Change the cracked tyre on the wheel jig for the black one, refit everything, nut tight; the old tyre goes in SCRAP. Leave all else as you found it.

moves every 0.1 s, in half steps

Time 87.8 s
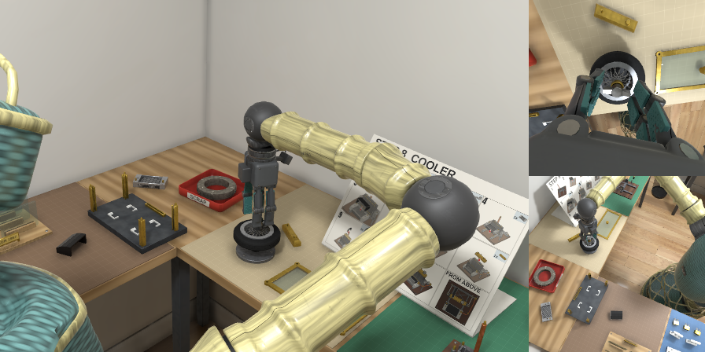C527 R506672541500600499547499412051e576606444

R498500501500398500500
R497500499500398500500
R497500499500400500500
R500500500499400498500
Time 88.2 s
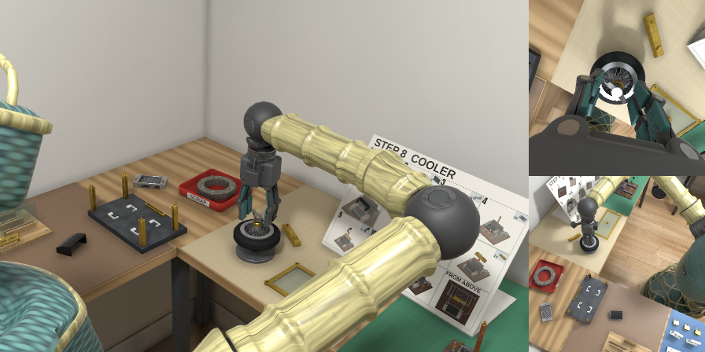C527 R506672541499600499596500470051e578611445

R500498500499398498500
R499498498500398500500e508526503
R497500499500412500460
R500502500500450500460
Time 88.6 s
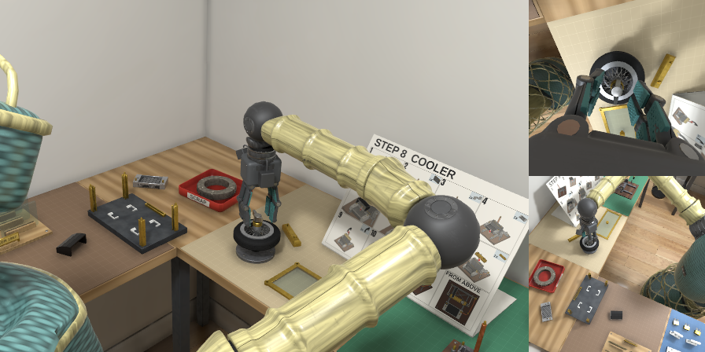C527 R506672541500600499590500543049e579615446

R498500501500484500460
R498498501500498500469
hold
hold
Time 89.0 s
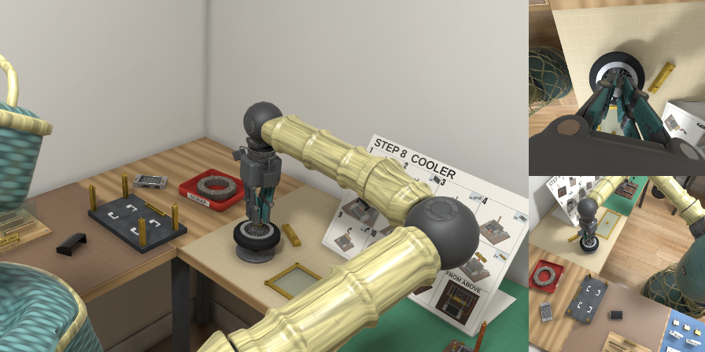C527 R506672541500600499587501549013e579616446

R500498500500514500500
R500498500500554500500
R500498500500588500500
R500498500500600500500
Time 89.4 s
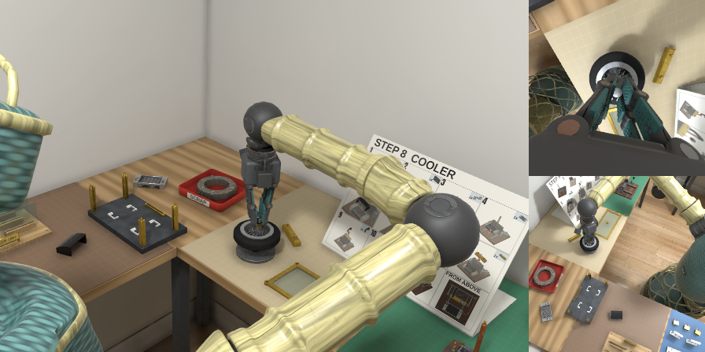C527 R506672541500600499599501515013e578613446

R500498500500602500500
R500498500500602500500
R500498500500602500500e496484495
R500498500502602499500
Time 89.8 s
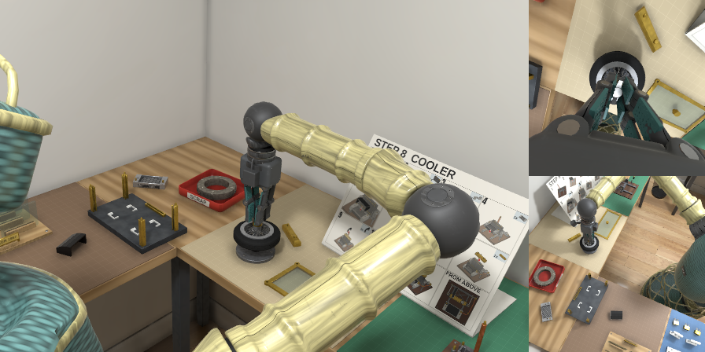C527 R506672541500600499581500441013e577609445

R500498500502602499500
R500498500500602500500
R500498500500602500500
R502498499500602500500
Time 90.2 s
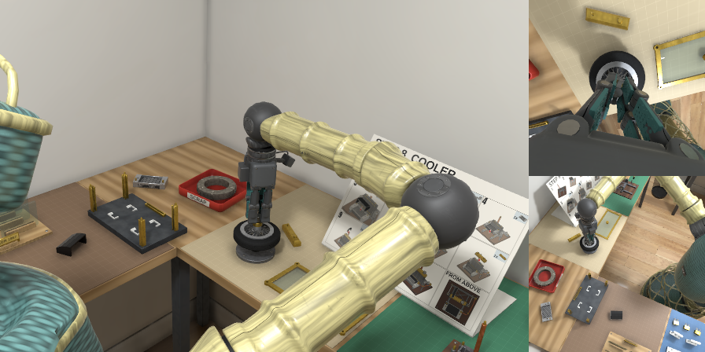C527 R506672541500600499516499401013e575604444

R502498499500602500500
R502498499502602499500
R500498500502602499500
R500498500500602500500
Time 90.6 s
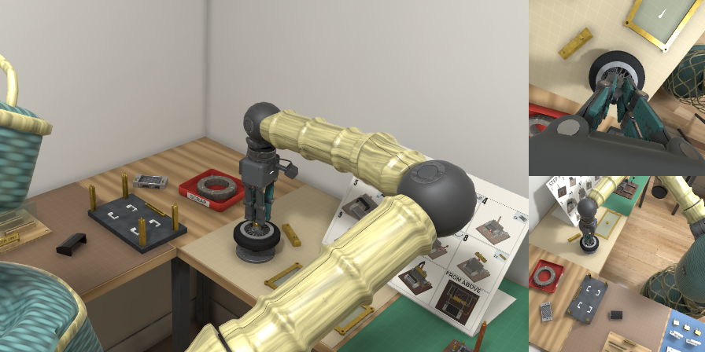C527 R506672541499600499441499419013e572597443

R500498500500602500500e488474497
R502498499500604500500
R500498500500606500500
R500500500500606500500
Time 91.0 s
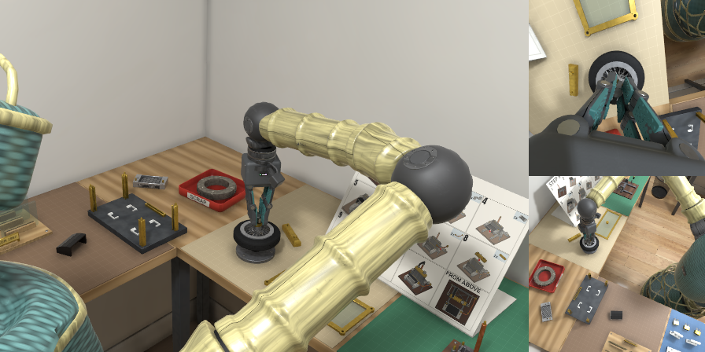C527 R506672541499600499401499485013e569591442

R500500500500606500500
R500500500500608500500
R500500500499608498500
R500500500499606498500
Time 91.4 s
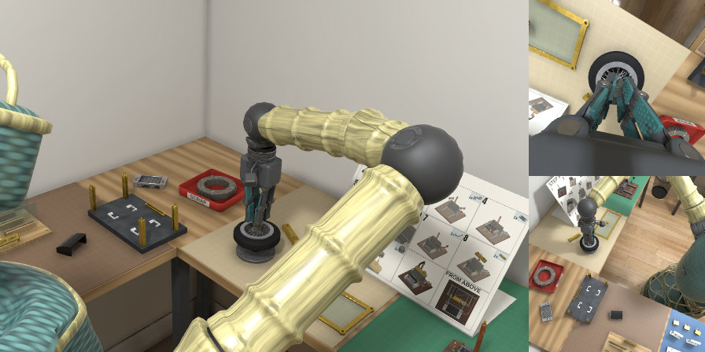C527 R506672541499600499422500562013e563582441

R501500502500606500500
R501500502500608500500
R501500502499610498500
R500500500499610498500
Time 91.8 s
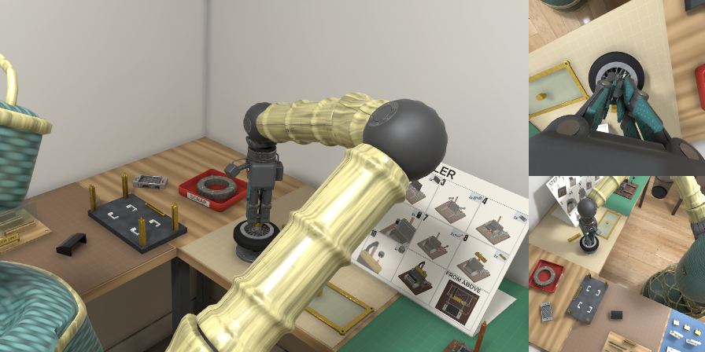C527 R506672541499600499493501600013e555573440

R500500500499610498500
R500500500499612498500
R500500500499614498500
R500500500499604498500
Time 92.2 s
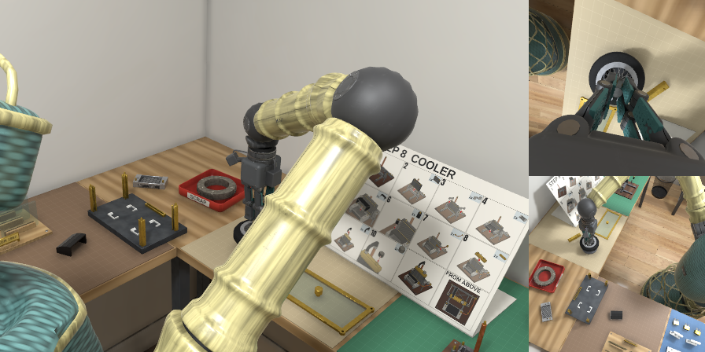C527 R506672541499600499571501571013e542562439

R500500500499562498500
R501500502499520498500
hold
hold
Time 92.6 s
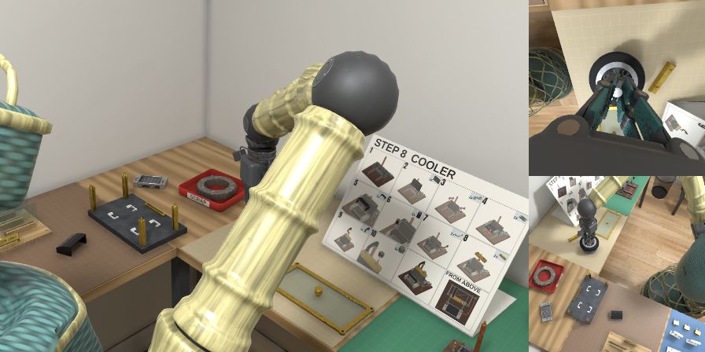C527 R506672541499600499588501548013e537558439

R501500502499500498538
hold
hold
hold
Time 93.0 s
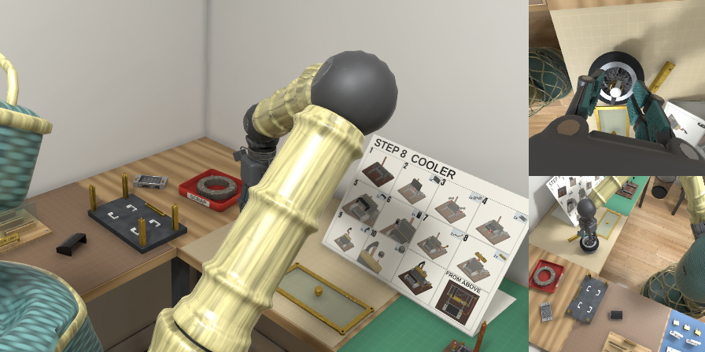C527 R507672542500600499588501548051e536558439

R497498499500488500500
R497500499500444500500
R500500500500404500500
R502500499500390500500
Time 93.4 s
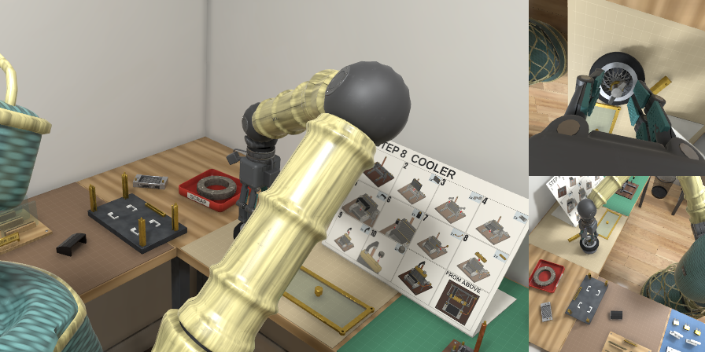C527 R506672541500600499562501578051e543563439

R500500500500388500500
R498500501500388500500
R500500500498388501500
R500500500498390501500
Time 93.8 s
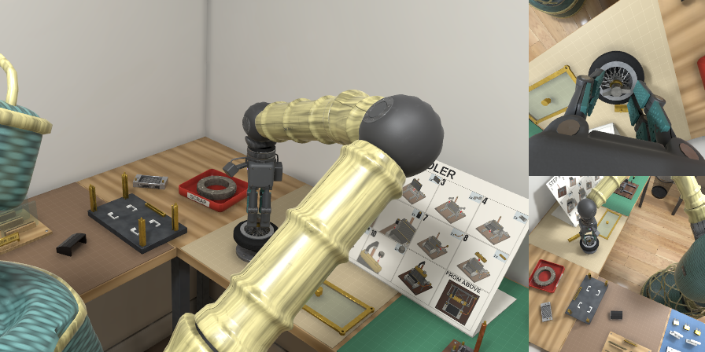C527 R506672541500600499481501598051e556574440

R500500500500394500500
R499500498500394500500
R499500498500394500500
R500500500500394500500
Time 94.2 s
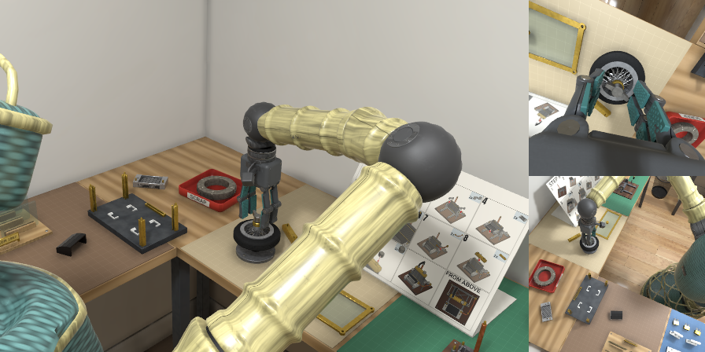C527 R506672541500600500415500553051e564584441

R500500500500394500500
R498500501500394500500e525542507
R497500499498394501500
R498500501498394501500
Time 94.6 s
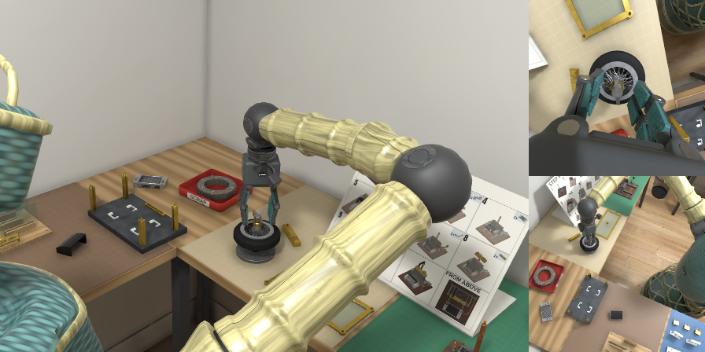C527 R506672541500600499403499475051e570593442

R498500501500396500500
R497500499500398500500
R499500498500398500500
R500500500500398500500
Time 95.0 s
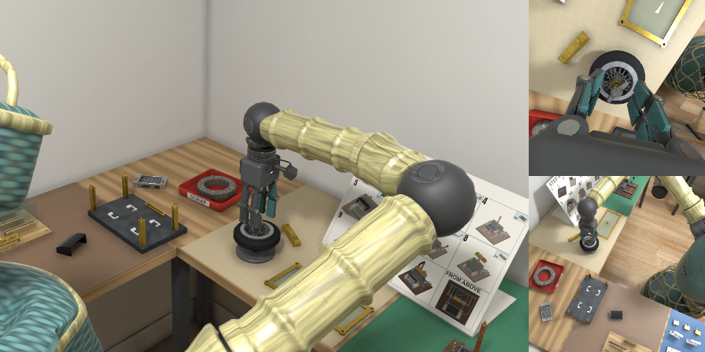C527 R506672541500600499450499413051e573599443

R498500501500400500500
R498498501500400500500
R500500500499398498500
R500500500500398500500
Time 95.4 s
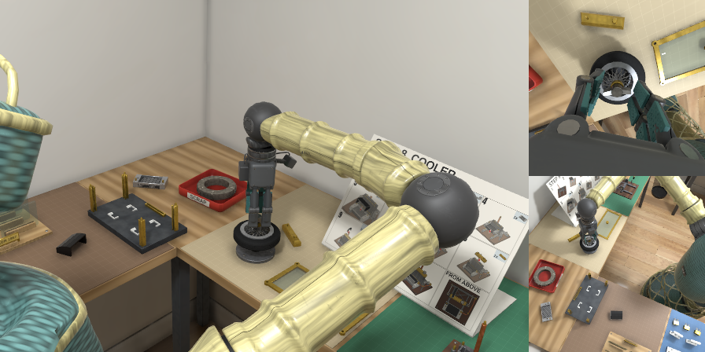C527 R506672541500600499525499403051e575604444

R497500499500398500500
R499500498500398500500e509528507
R498500501500398500500
R500500500500398500500
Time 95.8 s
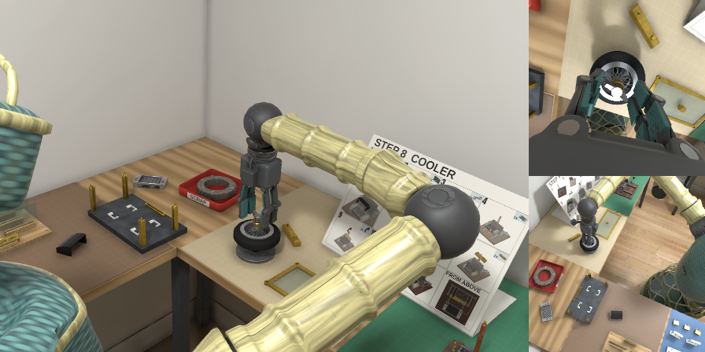C527 R506672541499600499586500449051e577610445

R500500500499398498500
R497498499499400498500
R497500499500400500500
R500500500500406500460
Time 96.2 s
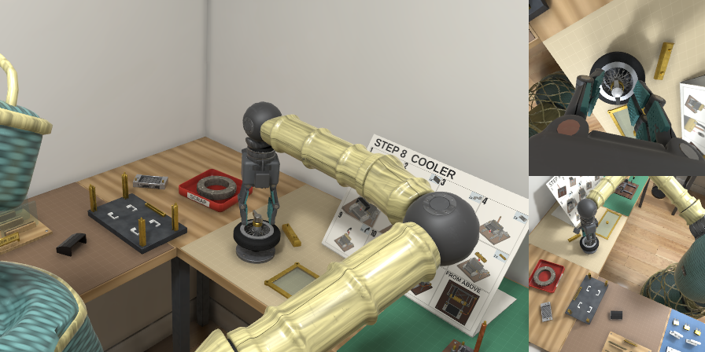C527 R506672541500600499597500524051e579614446

R500500500500442500460
R498500501500480500460
R497500499500496500460
hold
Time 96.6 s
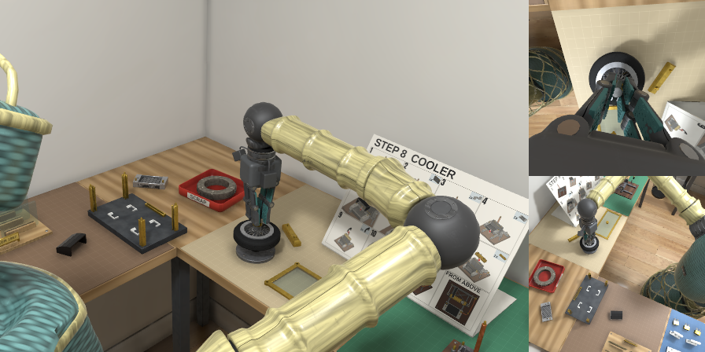C527 R506672541500600499587501549014e579615446

hold
R500498500500508500500
R500500500500544500500e498498501
R500500500500582500500
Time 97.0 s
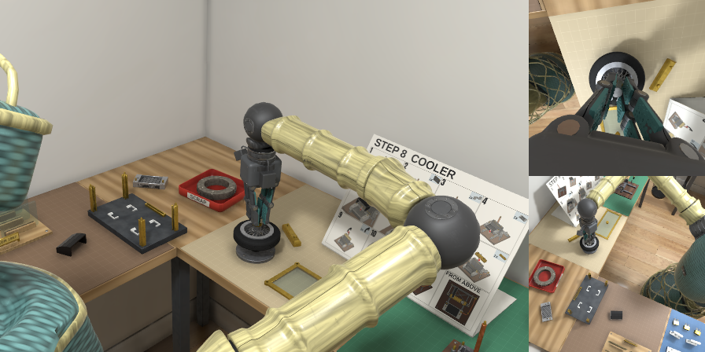C527 R506672541499600499593501536013e579615446

R500500500500600500500
R500500500500602500500
R500500500500602500500
R500500500500602500500
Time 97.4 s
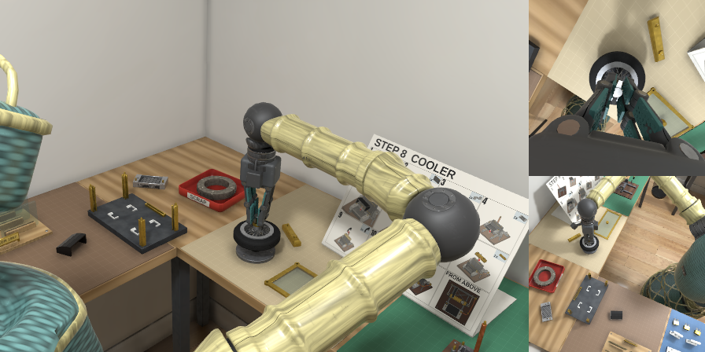C527 R506672541500600499592500461013e578610445

R500500500500602500500
R500500500500602500500e496484495
R500500500500602500500
R500500500500602500500
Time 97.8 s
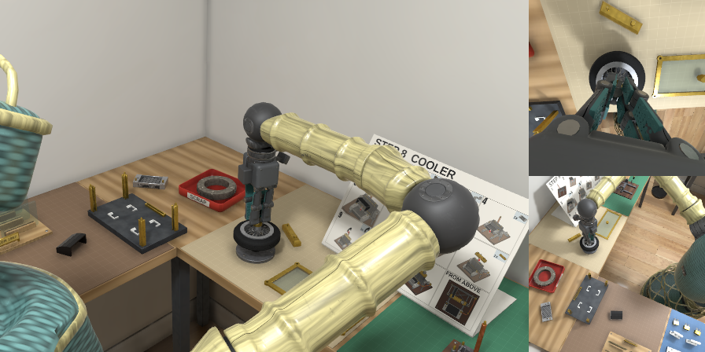C527 R506672541500600499538499408013e576606444

R500500500500602500500
R500500500500602500500
R500500500500602500500
R500500500502602499500
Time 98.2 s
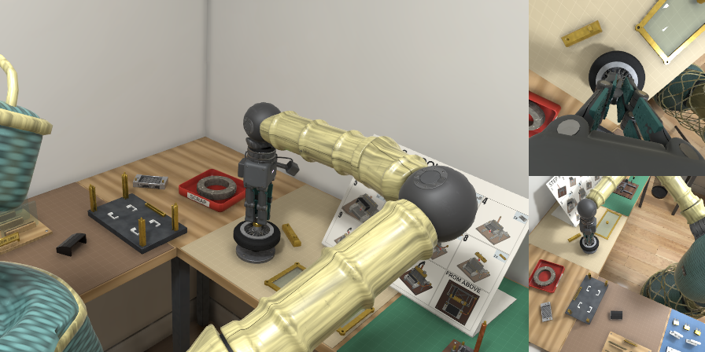C527 R506672541500600499462499408013e573600443

R500500500502602499500
R500500500500602500500
R500500500500604500500e487474495
R500500500500606500500
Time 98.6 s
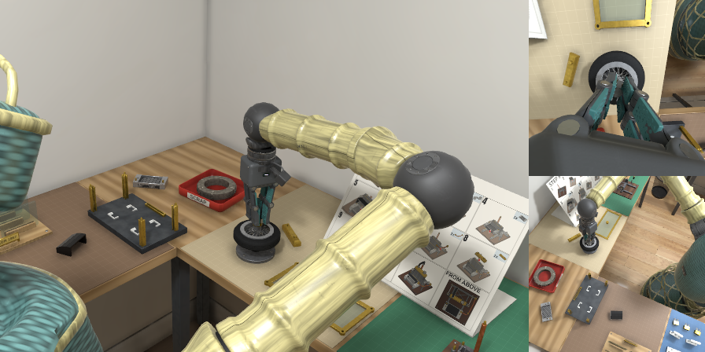C527 R506673541499600499408499462013e570594442

R500500500500606500500
R500500500502606499500
R500500500502606499500
R500500500500606500500
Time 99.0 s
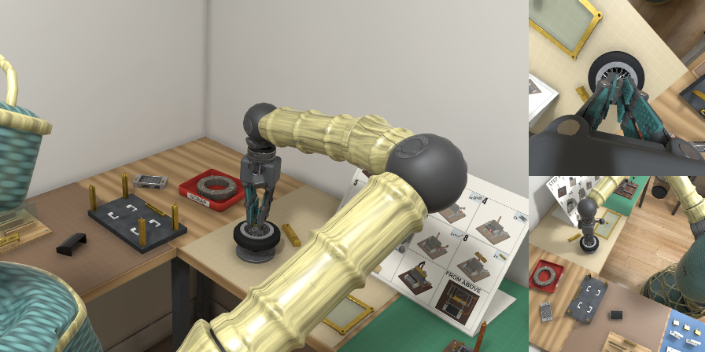C527 R506673541499600499409500541013e566586441

R500500500500606500500
R500500500499606498500
R502500499499608498500
R502500499500610500500
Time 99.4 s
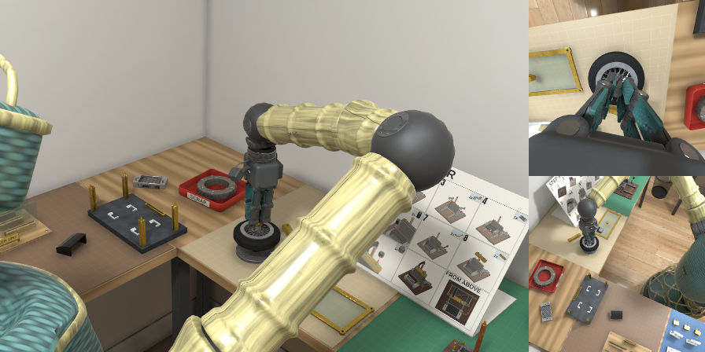C527 R506673541499600499468500595013e559577440

R502500499499610498500
R500500500499610498500e452454499
R500500500499612498500
R500500500499614498500
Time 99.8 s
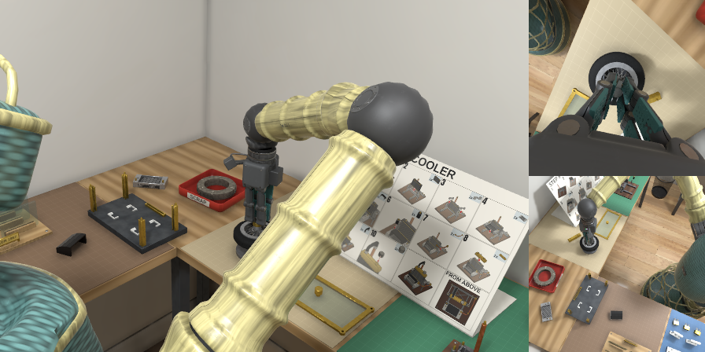C527 R506673541499600500550501587013e548567439

R500500500499610498500
R502500499499572498500
R500500500499526498500
hold
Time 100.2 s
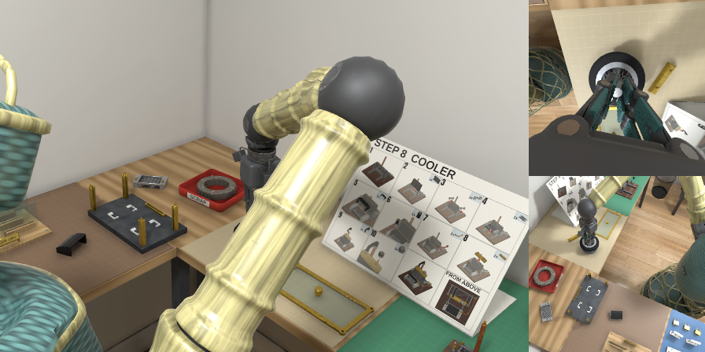C527 R506673541499600500587501549013e539560439

hold
R500500500499500498538
hold
hold
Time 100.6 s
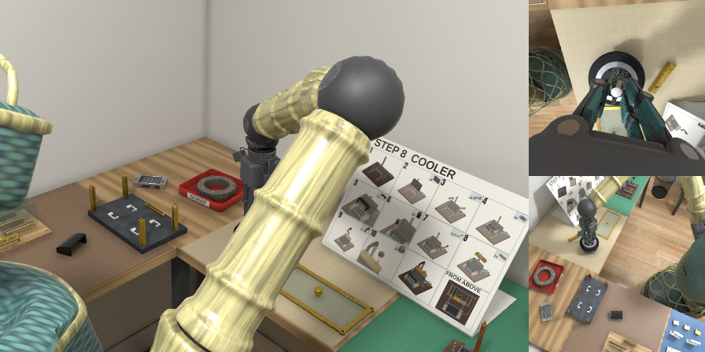C527 R507673541500600499587500548037e539560439

R498500501500500500500
hold
hold
R500498500500488500500
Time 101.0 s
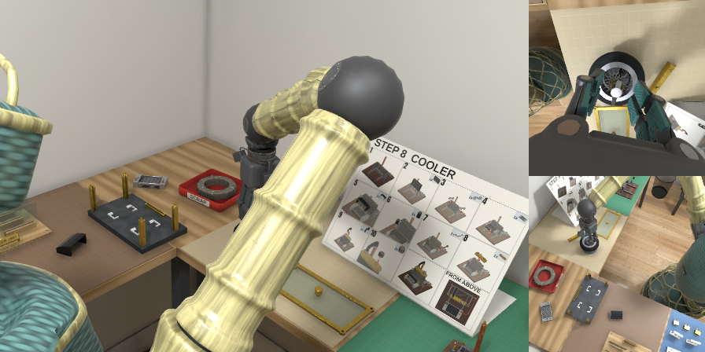C527 R506673541500600499587501548051e539560439

R497498499500466500500
R500500500500438500500
R500500500500406500500
R500500500500390500500
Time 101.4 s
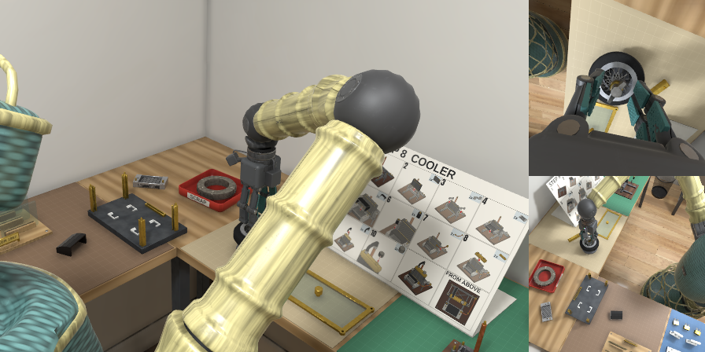C527 R506673541500600499556501583051e547566439

R500500500500388500500
R500500500500388500500
R500500500500388500500
R499500498500390500500
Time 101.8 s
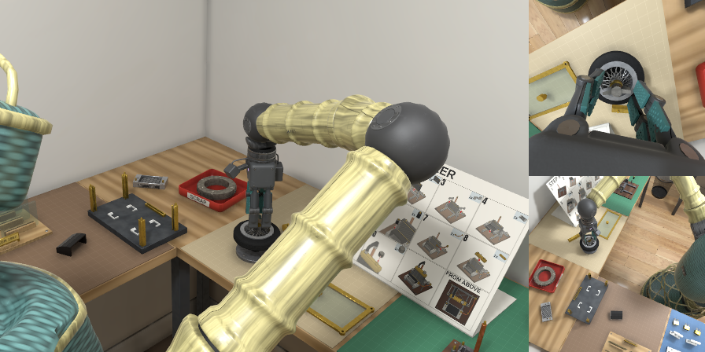C527 R506673541500600500474500596051e558577440

R499500498499392498500
R500500500499394498500
R498500501498394501500
R500500500498394501500
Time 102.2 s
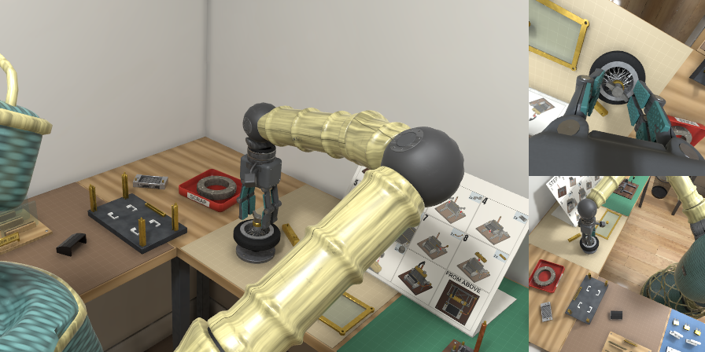C527 R506673541500600499411500546051e565586441

R500500500500394500500
R497500499500394500500
R496500502500406500500
R498500501500426500460
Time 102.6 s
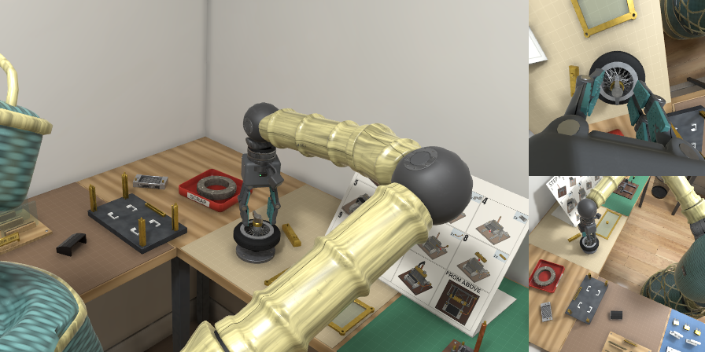C527 R506673541500600500404500471051e570593442

R500500500500454500460
R499500498500482500460
R497500499500496500475
hold
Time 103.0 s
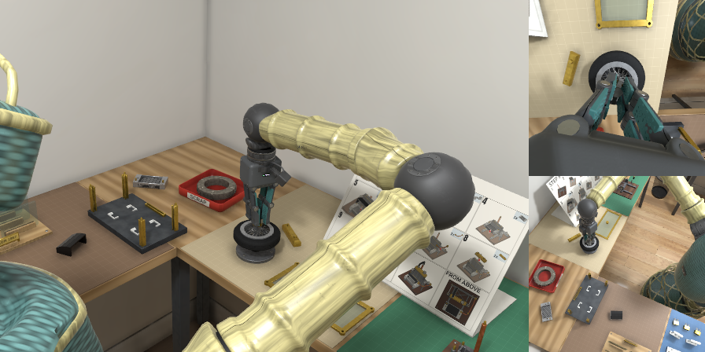C527 R506673541500600500413500451013e571595442

R500500500500514500500
R500500500500534500500
R500500500500546500500e494492501
R500500500500552500500
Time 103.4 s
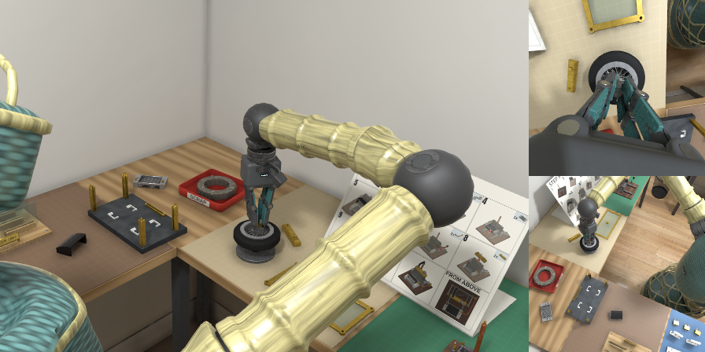C527 R506673541500600500405500470013e570594442

R500500500500554500500
R502500499500556500500
R500500500500556500500
R500500500499556498500
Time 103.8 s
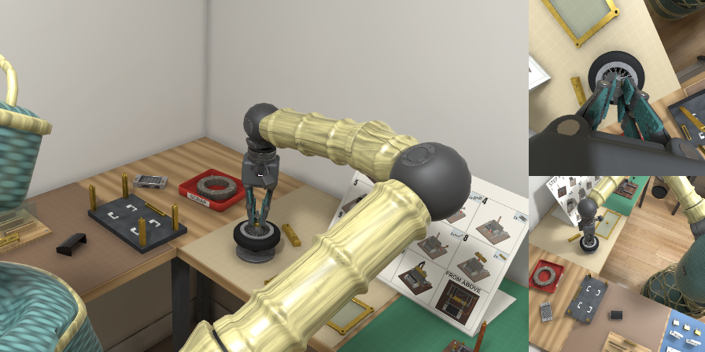C527 R506673541499600499400499510014e568590441

R500500500499554498500
R500500500500548500500
R502500499500534500500
R502500499500518500500
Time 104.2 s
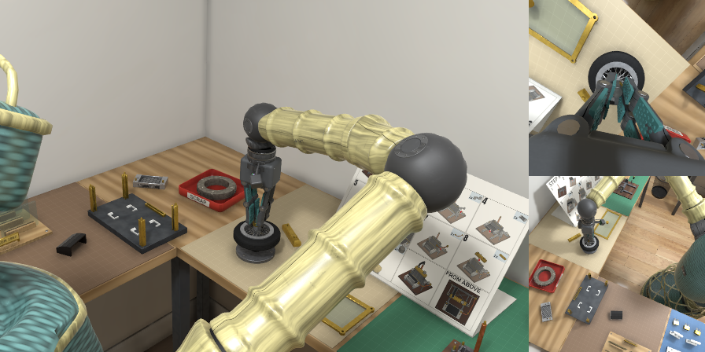C527 R506673541499600499409500540013e566587441

R500500500
hold
R500500500500506500537
hold
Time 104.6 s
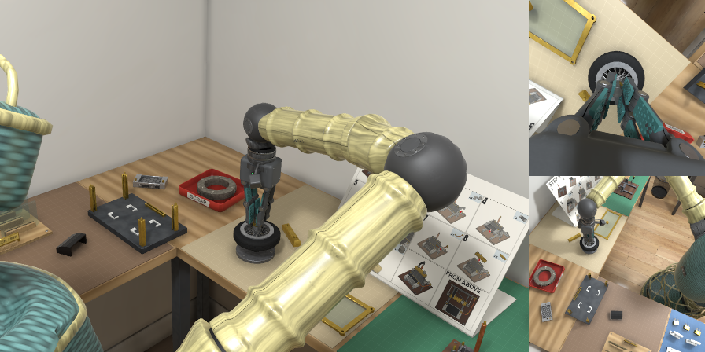C527 R506673541499600499409500542014e566587441

hold
R498498501
hold
R498490501
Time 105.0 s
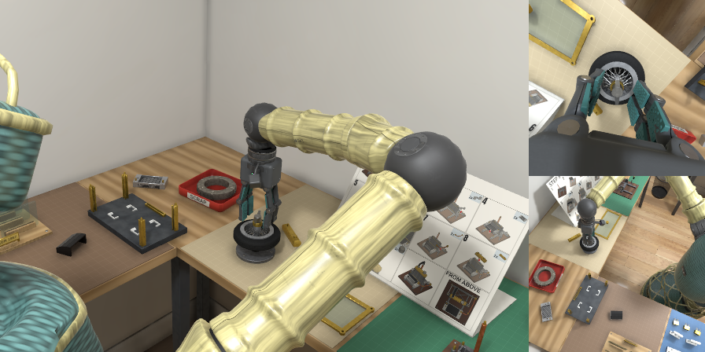C527 R506673541499600499410500544051e566586441

R498478501
R497456497
R496430491499498498514
R487416475
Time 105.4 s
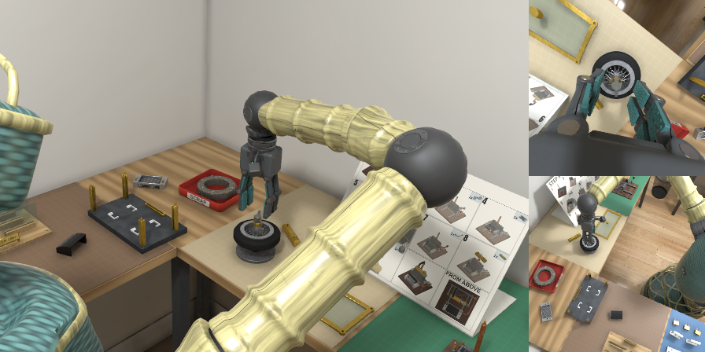C527 R506663541500600499410500544052e565583439

R475418452500500500524
R467428438
R466440436500500500505
R471456447
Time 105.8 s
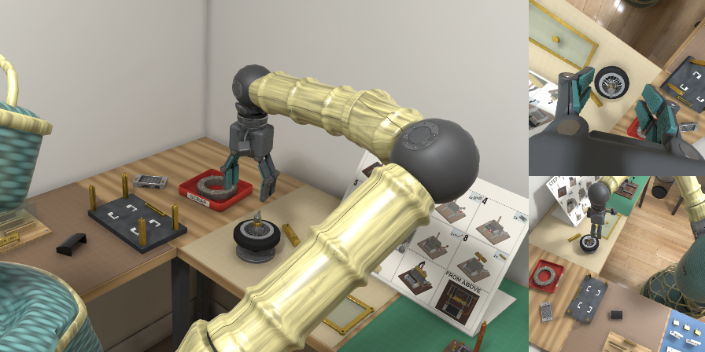C527 R500647529500600500410500543080e565576429

R480472465
R489488481
R497496493e506504498
hold
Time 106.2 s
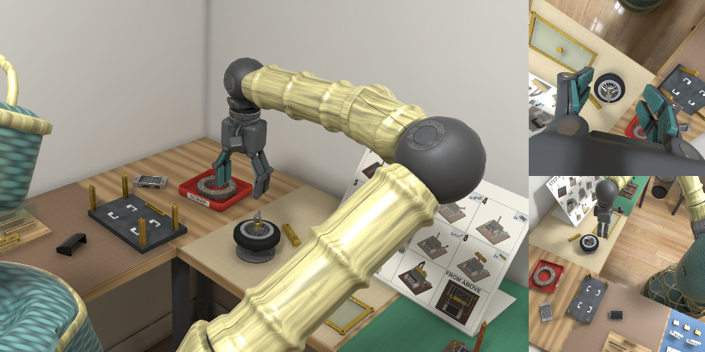C527 R497643524500600500410500543080e565575425

hold
R500500500
hold
R498500501
hold
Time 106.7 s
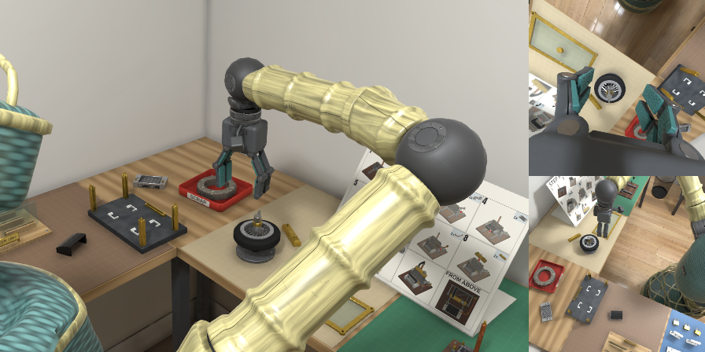C527 R497643524500600499410500543080e566575426

hold
hold
hold
hold
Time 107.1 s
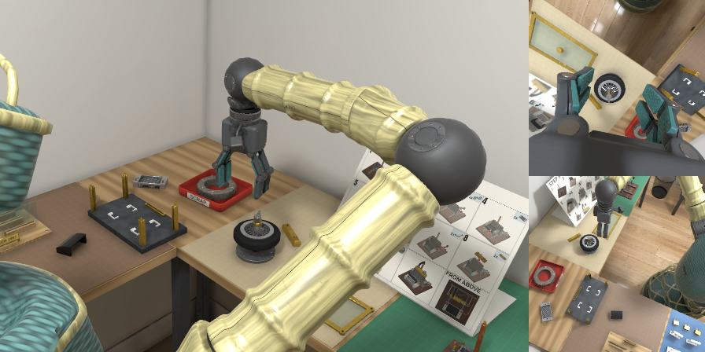C527 R497643524500600499410500543080e565575426

hold
hold
hold
hold
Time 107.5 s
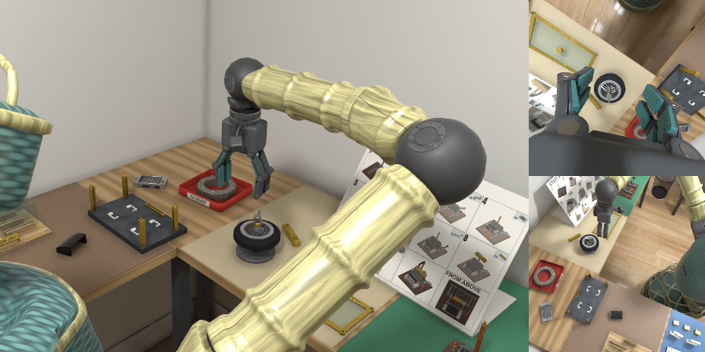C527 R497643524500600499410500543080e565575426

done
